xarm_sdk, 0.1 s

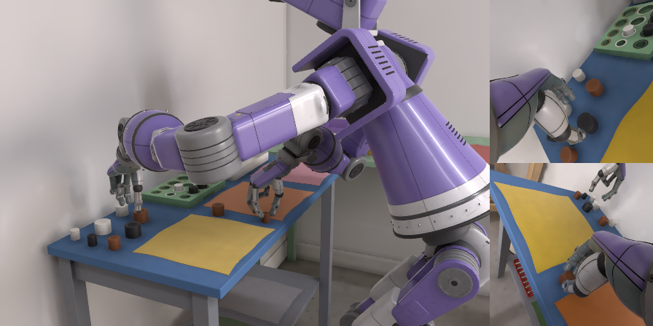R 298 78 30, 0 0 -100, 78 62 0, 15, tips 15 32 124, 24 62 125, 6 62 125, -10 40 60. L 553 302 87, 0 0 -100, -93 37 0, 55, tips 15 -12 124, 24 -82 125, 6 -82 125, -10 -40 66. Base. Camera -226 1071 484, 49 -83 -27, -86 -50 -2
right.set_servo_cartesian([298.3, 77.6, 30.4, 180.0, 0.2, 128.3])
right.set_gripper_position(129)
right.move_thumb(14.8, 32.0, 124.2)
right.move_index(23.8, 61.5, 125.3)
right.move_middle(6.0, 61.6, 124.9)
right.move_ring(-9.8, 40.2, 60.4)
left.set_servo_cartesian([552.6, 301.9, 86.6, 179.8, 0.1, -111.6])
left.set_gripper_position(490)
left.move_thumb(15.0, -11.9, 124.4)
left.move_index(23.7, -82.3, 125.3)
left.move_middle(6.3, -82.2, 125.1)
left.move_ring(-10.0, -40.3, 66.0)
base.move(0.0, 0.0, 0.0)

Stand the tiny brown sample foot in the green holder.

right.set_servo_cartesian([298.3, 77.6, 31.4, 180.0, 0.2, 128.3])
right.set_gripper_position(0)
right.move_thumb(16.0, 42.7, 120.8)
right.move_index(22.7, 55.6, 123.5)
right.move_middle(5.9, 56.7, 122.8)
right.move_ring(-9.8, 41.2, 57.4)
left.set_servo_cartesian([552.6, 301.9, 86.6, 179.8, 0.1, -111.5])
left.set_gripper_position(491)
left.move_thumb(15.2, -11.7, 124.4)
left.move_index(23.7, -82.9, 125.0)
left.move_middle(6.3, -82.4, 125.2)
left.move_ring(-10.3, -40.3, 66.3)
base.move(-0.1, 0.0, 0.0)
